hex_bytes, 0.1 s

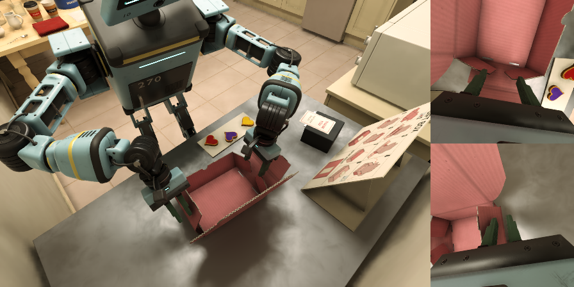R -107 634 278, 38 86 -35, -81 13 -57, 20. L 109 669 460, -13 99 -6, -54 -2 84, 65. Base. Camera 1555, -2 77 64, 100 3 0

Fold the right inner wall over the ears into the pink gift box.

7FF7FB80080D80A805D167F67F88028107F480372F800800800
